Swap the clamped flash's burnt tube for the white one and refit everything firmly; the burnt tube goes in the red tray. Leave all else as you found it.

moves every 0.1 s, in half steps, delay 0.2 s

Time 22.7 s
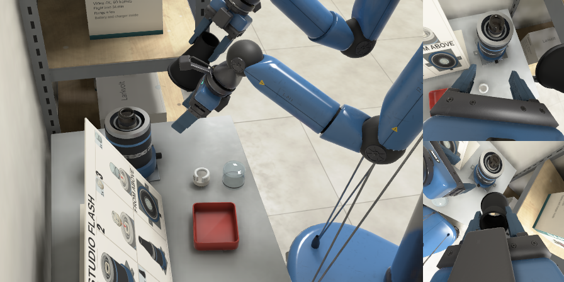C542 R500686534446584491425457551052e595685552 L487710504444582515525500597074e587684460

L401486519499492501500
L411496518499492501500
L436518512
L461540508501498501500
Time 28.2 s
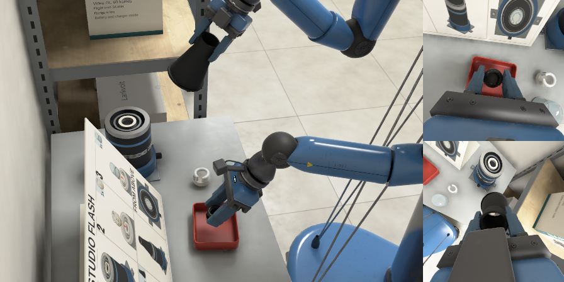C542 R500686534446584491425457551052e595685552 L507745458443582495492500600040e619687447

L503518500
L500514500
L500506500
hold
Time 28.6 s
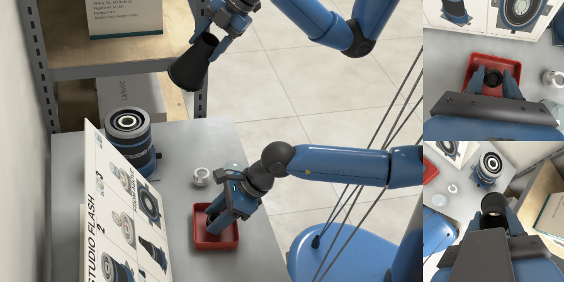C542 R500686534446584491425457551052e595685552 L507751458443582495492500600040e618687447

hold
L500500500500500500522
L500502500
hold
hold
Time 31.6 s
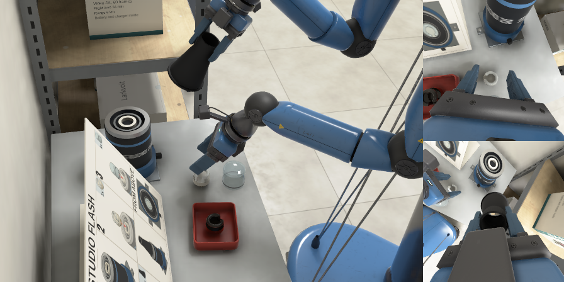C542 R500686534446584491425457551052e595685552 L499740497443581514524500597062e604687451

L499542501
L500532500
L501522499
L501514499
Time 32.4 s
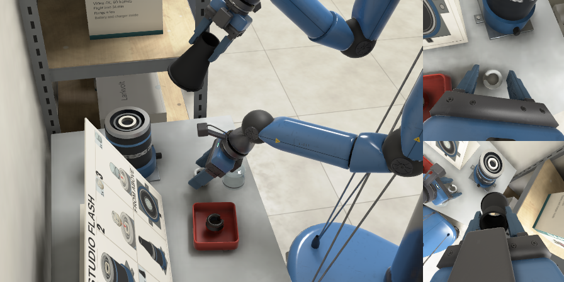C542 R500686534446584491425457551052e595685552 L499752497443581514524500597062e602687453

L500500500500500500460
L501498501500500500460
hold
L501500499500500500460
L501500499500500500460
L501498499500500500490
L500484500500500500490
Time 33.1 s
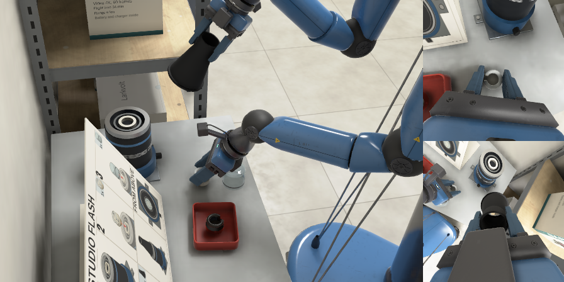C542 R500686534446584491425457551052e595685552 L499752497443581514524500597040e602687453

L500464500500500500490
L499434501
L494408503
L484396503
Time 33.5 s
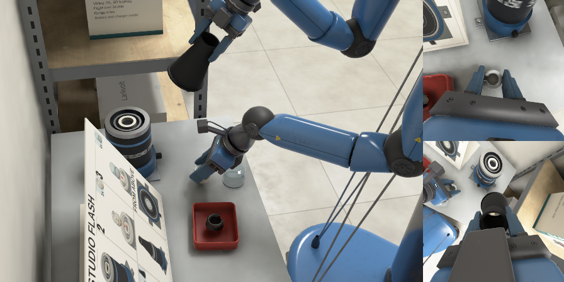C542 R500686534446584491425457551052e595685552 L499748497443581514524500597040e602687452

L473396508
L458400513500498500500
L444406516
L430420520499496499500
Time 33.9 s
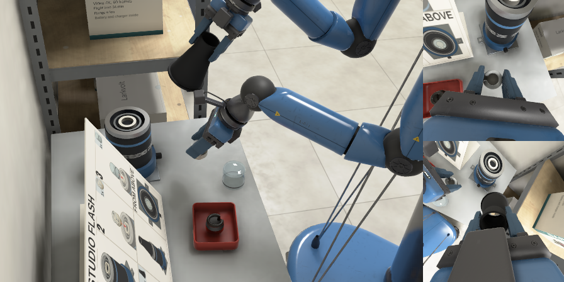C542 R500686534446584491425457551052e595685552 L495726498443581514524500597040e600687453

L419434524499496499500
L409452528500496500500
L402470529501496501500
L402482529501496501500
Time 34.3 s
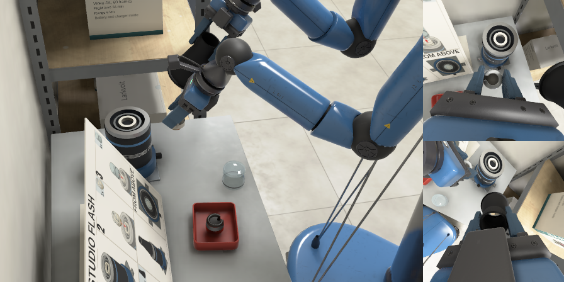C542 R500686534446584491425457551052e595685552 L480709502443581512521500598040e583683461

L411494527500496500500
L434518519499496501500
L463536512
L484538506
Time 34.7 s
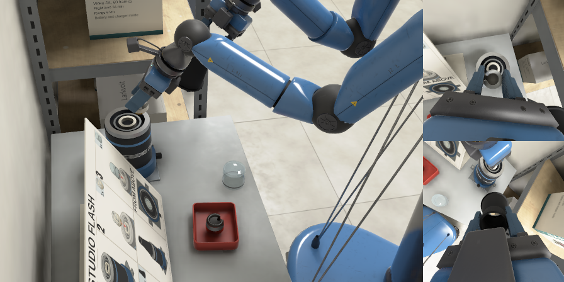C542 R500686534446584491425457551052e595685552 L459705509443581511518500598040e564673470

L497528500501500501500
L501514499
L503506500
hold
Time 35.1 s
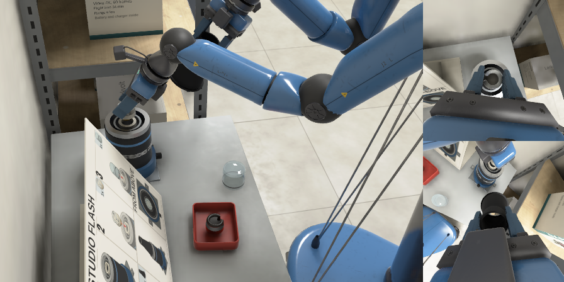C542 R500686534446584491425457551052e595685552 L453712510442581510517500599040e560670471

hold
L500504500
L500508500
L500510500
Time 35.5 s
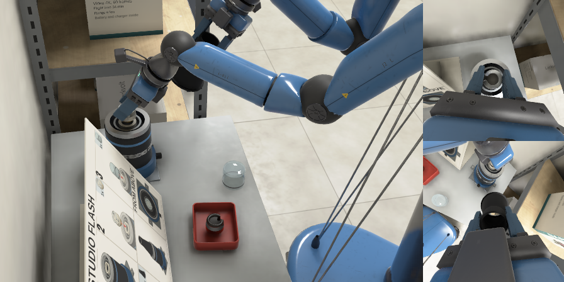C542 R500686534446584491425457551052e595685552 L454713510442581510517500599040e560671471

L500512500
L500512500
L501508499
hold
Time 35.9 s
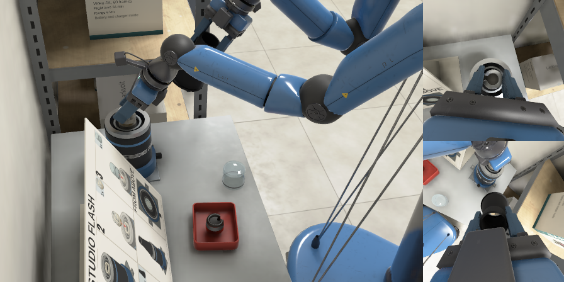C542 R500686534446584491425457551052e595685552 L453715510442581510517500599040e560671471

L503502500
hold
hold
L500508500
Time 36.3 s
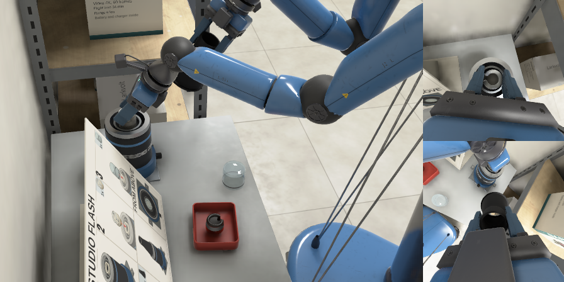C542 R500686534446584491425457551052e595685552 L453716510442581510517500599040e560671471

L500514500
L501520499
L501526499
L501528499
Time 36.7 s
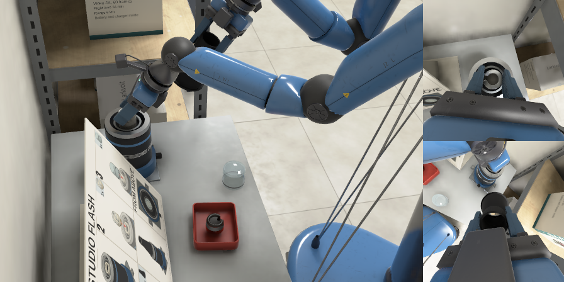C542 R500686534446584491426457551052e595684552 L453716510441580510517500599040e560671471

L503528500
hold
L503526500
L503518500
L503510500
L503502500
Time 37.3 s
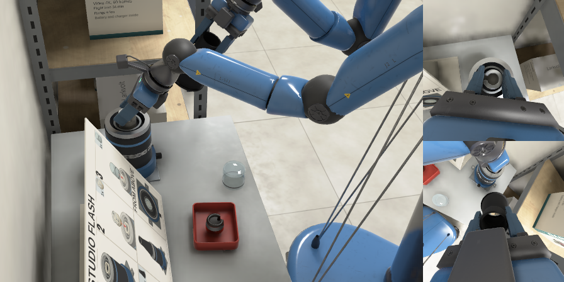C542 R501686534446583491426457551052e595685552 L453717510440580510517500599040e560671471

L501496501
L501494501
hold
hold
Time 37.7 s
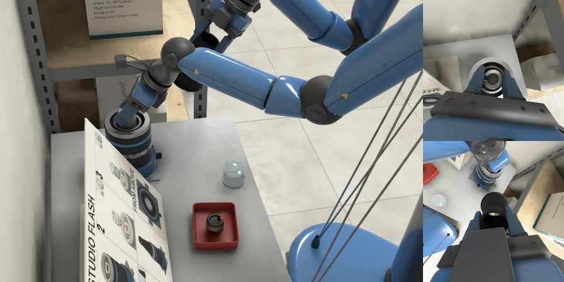C542 R500686534446584491425457551052e595685552 L453717510442581510517500599040e560671471

L501496501500500500538
hold
hold
hold
hold
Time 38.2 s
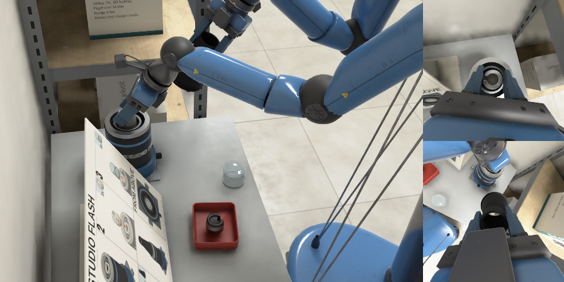C542 R500686534446584491425457551052e595685552 L453716510442581510517500599051e560671471

L501498499
L501486499
L501470499
L509452498
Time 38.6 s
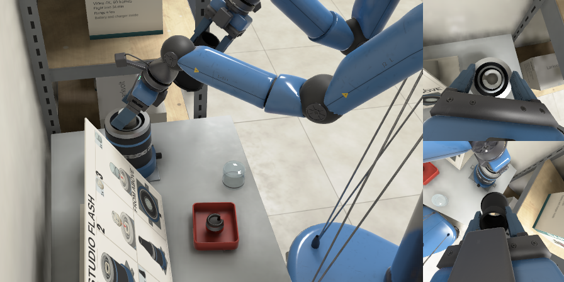C542 R500686534446584491425457551052e595685552 L454716510442581510517500599078e560671471

L523444496500502500500
L549464491500504500500
L574488487500506500500
L592504482500506497500
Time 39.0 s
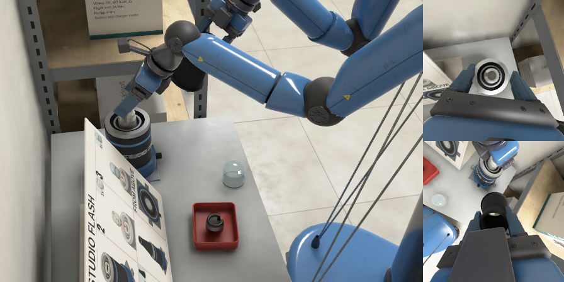C542 R500686534446584491425457551052e595685552 L457705510442581511518500598078e562672471

L600512480500506497500
L602522481500508500500
L599530481500508500500
L594538482499506499500
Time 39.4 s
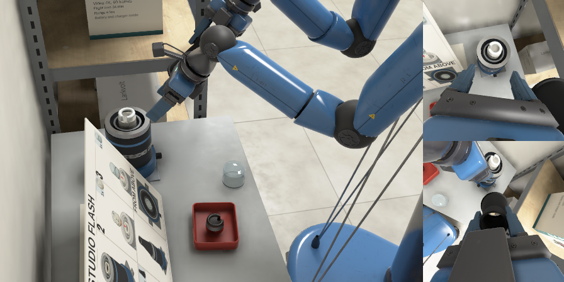C542 R500686534446584491425457551052e595685552 L477706506443581514523500597078e577681465

L593546484499506499500
L590554483499506499500
L586556482501506499500
L583560484501506499500
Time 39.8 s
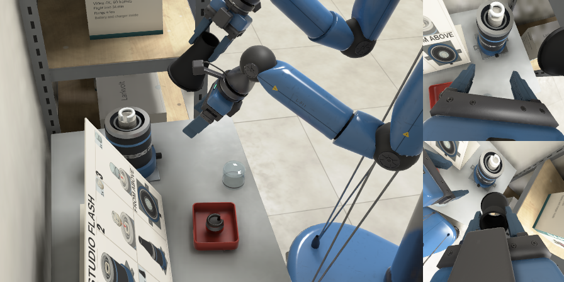C542 R500686534446584491425457551052e595685552 L498715502444581516528500596078e596687456

L576564486500506500500
L553566490
L527564494499502499500
L511548498
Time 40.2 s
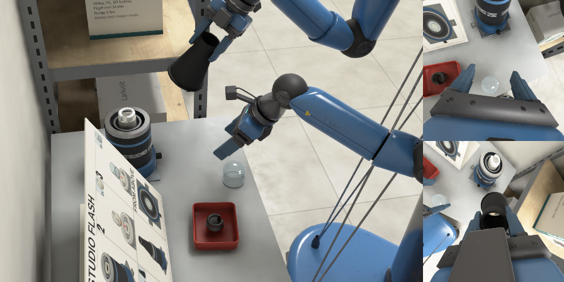C542 R500686534446584491425457551052e595685552 L516729499445582518532500595078e614687446

L503530500
L500514500
hold
hold
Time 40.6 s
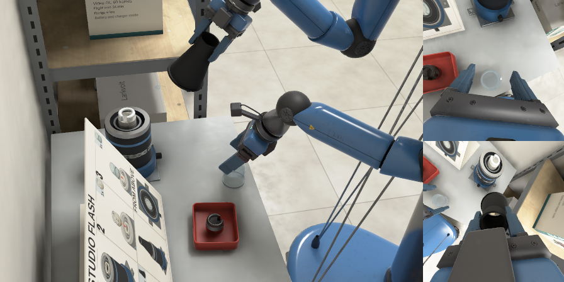C542 R500686534446584491425457551052e595685552 L518738498446582518532500595078e617687444

hold
hold
L500510500
L500522500
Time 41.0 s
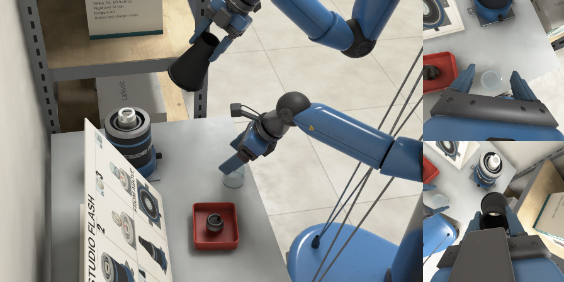C542 R500686534446584491425457551052e595685552 L518738498446582518532500595078e617687444

L501536501
L501546501
L500542500
L500530500
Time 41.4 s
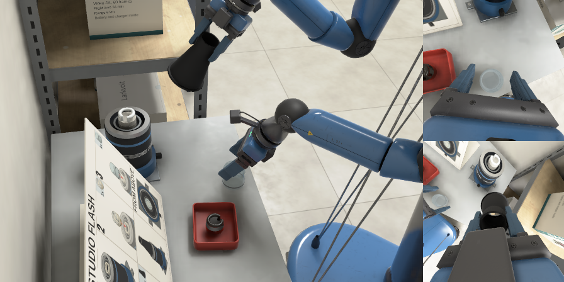C542 R500686534446584491425457551052e595685552 L518745498446582518532500595078e616687444

L500520500
L503514500
L501508499
hold
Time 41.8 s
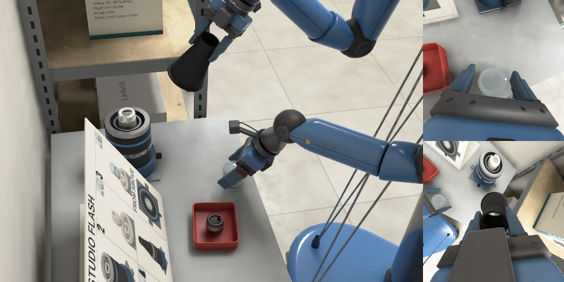C542 R500686534446584491425457551052e595685552 L518751498446582518532500595078e615687444

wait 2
L501498501500500500460
L501498501500500500460
L500500500500500500460
hold
L500500500501500501460
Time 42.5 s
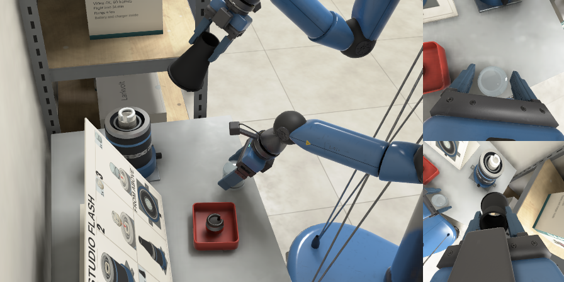C542 R500686534446584491425457551052e595685552 L518752498446582518532500595078e615687445

L501500499501500501460
L501500499500500500490
L500500500500500500490
L500492500500500500490
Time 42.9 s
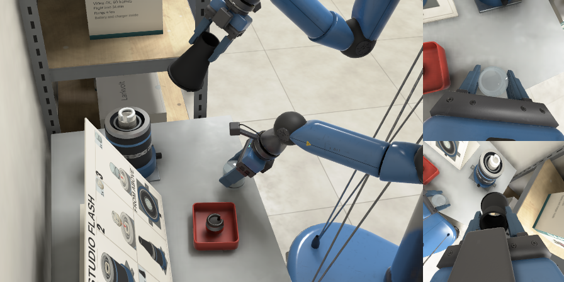C542 R500686534446584491425457551052e595685552 L518752498445582519532500595056e615687444

L500478500
L499454501
L496426501
L487408504
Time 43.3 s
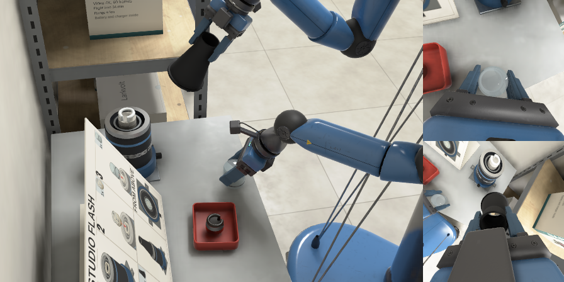C542 R500686534446584491425457551052e595685552 L518750498445582519532500595056e616687444

L473404506500498500500
L456408508500496500500
L441418510499496499500
L431424513499494499500
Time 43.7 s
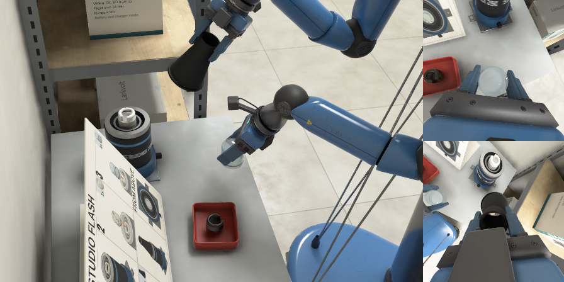C542 R500686534446584491425457551052e595685552 L515731499445582519532500595056e614687445

L426428516500494500500
L421432514500494500500
L420438516500494500500
L417444516500494500500
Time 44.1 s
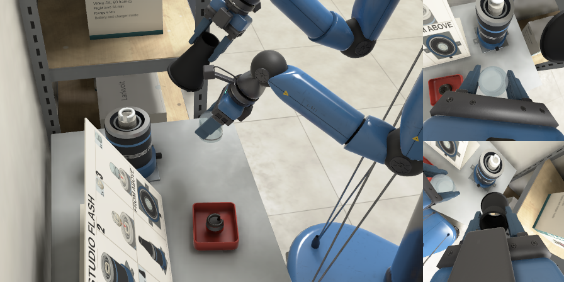C542 R500686534446584491425457551052e595685552 L500714502445582516528500596056e599687454

L411454515500494500500
L406464518500494503500
L403474518500492503500
L406484518500492500500
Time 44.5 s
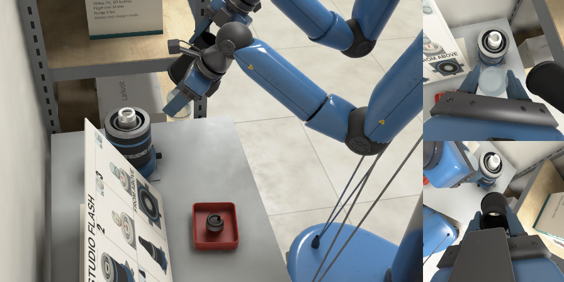C542 R500686534446584491425457551052e595685552 L481702505445582514524500597056e580682463

L411492518500494500500
L429508513501496501500
L453528507501496501500
L477538504
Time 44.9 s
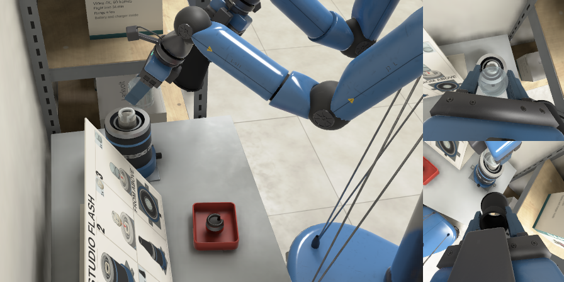C542 R500686534446584491425457551052e595685552 L460698509444582510519500598056e562672471

L494532503
L501520501
L503508500
hold
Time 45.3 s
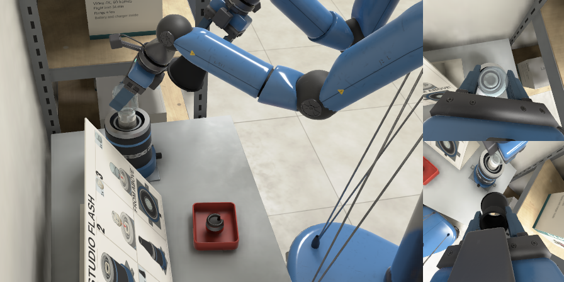C542 R500686534446584491425457551052e595685552 L453705510444582510517500599056e558669472

hold
L500510500
L500522500
L500530500
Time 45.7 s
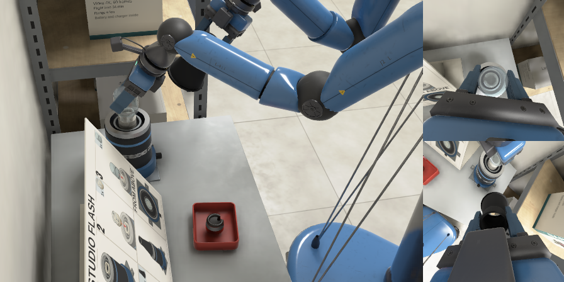C542 R500686534446584491425457551052e595685552 L453706510444582510517500599056e558669472

L501534499
L501528499
L501522501
L501516501
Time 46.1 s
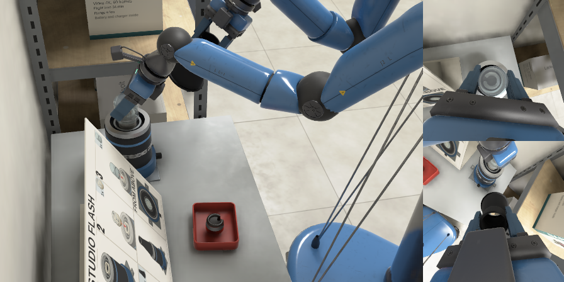C542 R500686534446584491425457551052e595685552 L453712510444582510517500599056e558669472

L500510500
L501504499
hold
hold
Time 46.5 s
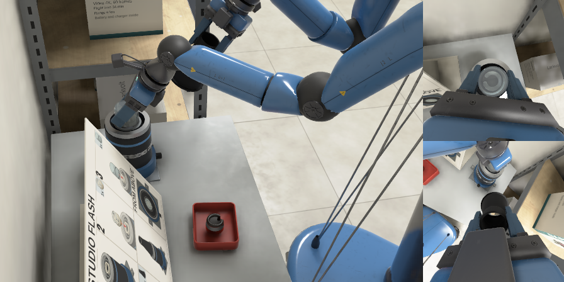C542 R500686534446584491425457551052e595685552 L453716510444582510517500599056e559669472

L500508500
L501514501
L503520500
L503526500
L501528499
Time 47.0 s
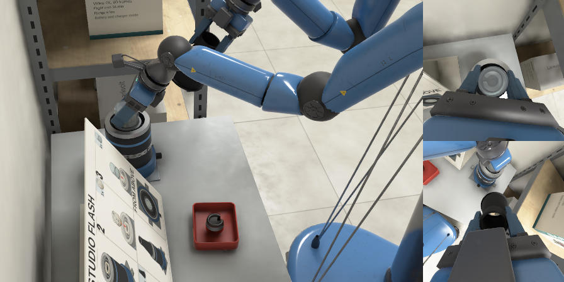C542 R500686534446584491425457551052e595684552 L453717510443582510517500599056e559669472

L500528500
hold
L503526500
L503518500
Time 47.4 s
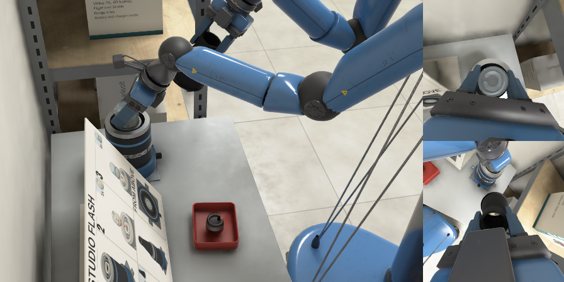C542 R501686534446583491426457551052e595684552 L453717510443581510517500599056e558669472

L503508500
L501500501
L501492501
L501490501
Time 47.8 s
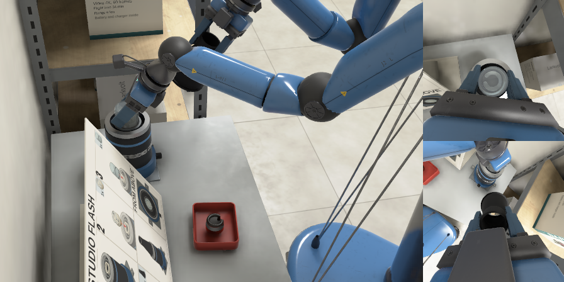C542 R500686534446584491425457551052e595685552 L453717510443581510517500599056e559670471

hold
hold
L501492501500500500524
hold
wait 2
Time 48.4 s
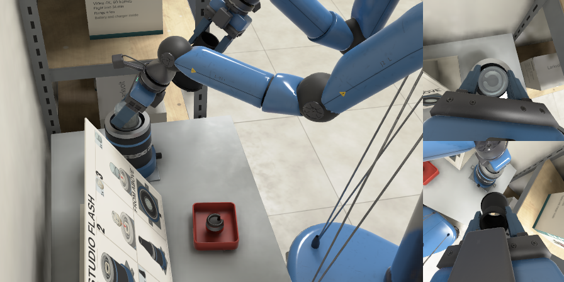C542 R500686534446584491425457551052e594685552 L453717510443582510517500599056e559670472

hold
L506500497
L510490496
L517472495
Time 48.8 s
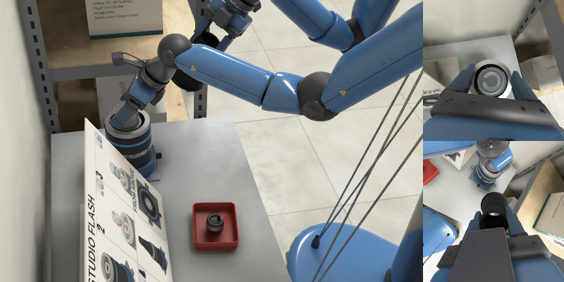C542 R500686534446584491425457551052e595684552 L453715511443582510517500599080e559669472

L533450489
R500496497 L549434477500496500500
R494492487500496500500 L564440458500492500500
R483490472500494500500 L572452443499490499500
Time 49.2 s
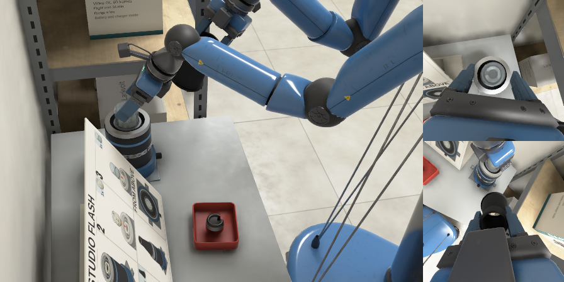C542 R500686534446584491425457551052e595685552 L458707509443582510516500599080e562672470

R461484454499490496500 L574464433499488499500
R439480439499488490500 L573470429500486500500
R423480438497486484500 L575472427501486499500
R415482445495488480500 L574470430500486497500
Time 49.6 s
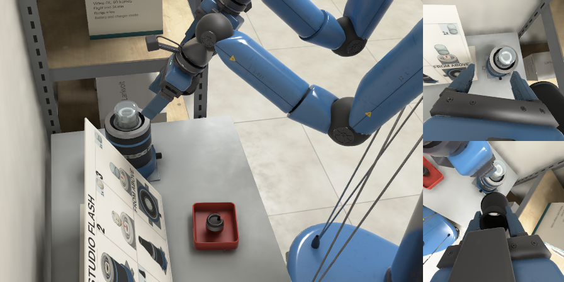C542 R493684526449585488421460547052e588682550 L474696496442582505509500600080e573679465

R410484457496490477500 L566474438499488499500
R411486464494490476500 L556478449497490500500
R414488470491492475500 L540484464499492499500
R423492475494494478500 L524490479499494499500
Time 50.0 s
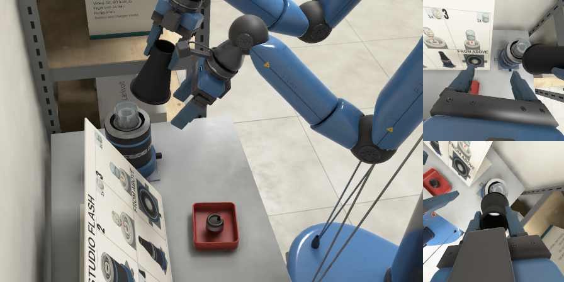C542 R474681515466592481412475540052e564669543 L489690482442582500499499600080e585684458

R443512481498496480500 L510496491
R462532488501498483500
R479546495502500485500 L501500499500500500500
R487548498504500486500
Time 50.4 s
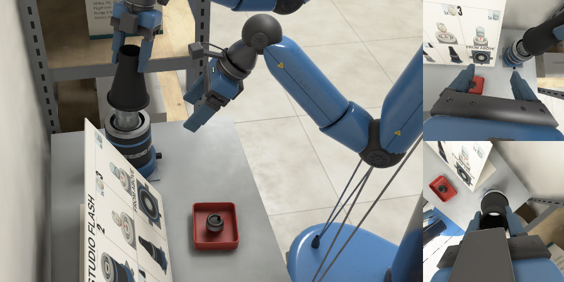C542 R459682509484596477407493536052e545649540 L494688478443582498496500600080e589685456

R494540500503500492500
R497526500
R500514500
hold
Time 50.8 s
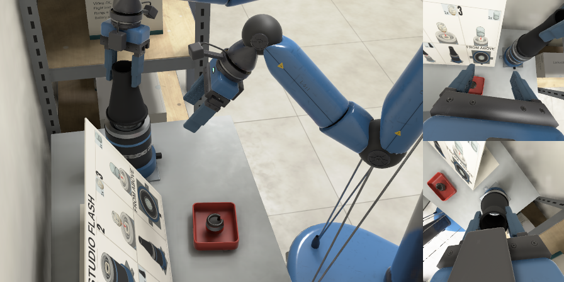C542 R457692508492598479407500536052e539639539 L494688478443582498496500600080e589685456

hold
R501498501499500499500
hold
R500498500
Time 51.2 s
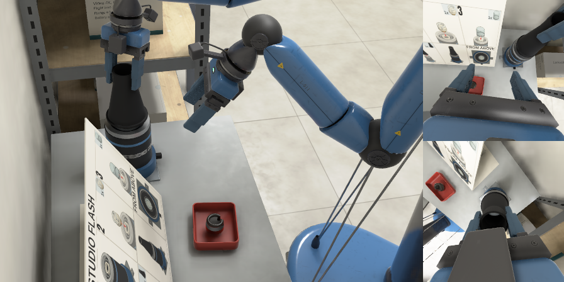C542 R456693508492597479407500536052e539640538 L494688478443582498496500600080e589685456

hold
R499498499
R499500499503500500500
R500502500
R501504499
